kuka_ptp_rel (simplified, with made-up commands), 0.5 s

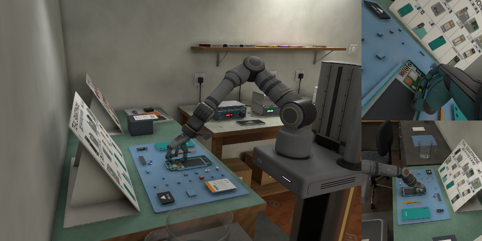R joints 74 52 70 116 -97 32 59, 515 -97 7, 0 0 -100, 100 -9 0, 7, tips 14 24 90, 15 50 91, 5 36 57. Torso joints 527. Base. Camera 804 749 452, -32 -90 -30, -94 33 1

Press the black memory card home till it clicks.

PTP_REL {A1 1.88, A2 -1.15, A3 2.22, A4 0.10, A5 4.78, A6 0.45, A7 -5.05}
GRIP(8.6)
SET_thumb({thumb_x 0.0, thumb_y 1.5, thumb_z 0.0})
SET_index({index_x -0.6, index_y 2.1, index_z -0.1})
SET_middle({middle_x 0.0, middle_y 0.0, middle_z 2.3})
